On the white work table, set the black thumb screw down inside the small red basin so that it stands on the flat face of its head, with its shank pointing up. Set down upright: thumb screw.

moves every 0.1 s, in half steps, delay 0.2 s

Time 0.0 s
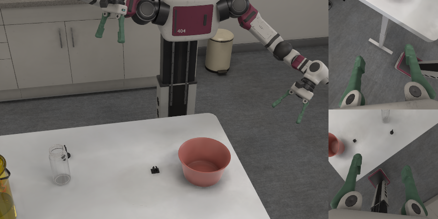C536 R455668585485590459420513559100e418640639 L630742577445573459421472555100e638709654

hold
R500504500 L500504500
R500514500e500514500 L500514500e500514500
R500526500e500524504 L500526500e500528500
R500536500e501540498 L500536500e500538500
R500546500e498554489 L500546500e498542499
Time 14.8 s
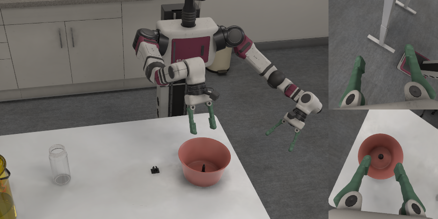C536 R543719521520589458410500457060e499701585 L630779577445573459421472555100e638747654

hold
hold
hold
hold
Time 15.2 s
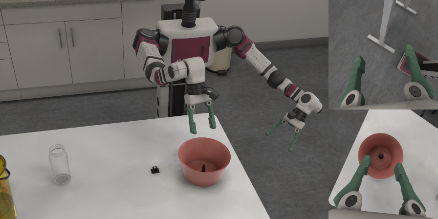C536 R543720521520589458410500457060e499701585 L630779577445573459421472555100e638747654

hold
hold
hold
hold
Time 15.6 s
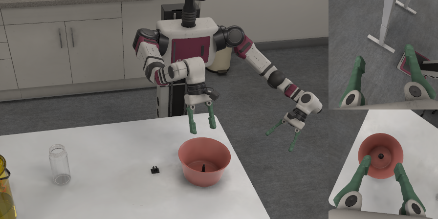C536 R543720521520589458410500457060e499701585 L630780577445573459421472555100e638747654

hold
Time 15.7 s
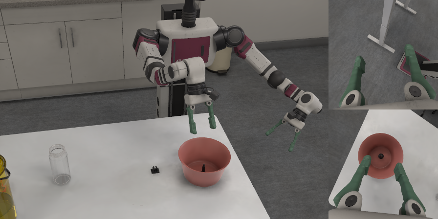C536 R543720521520589458410500457060e499701585 L630780577445573459421472555100e638747654

R500500500
done
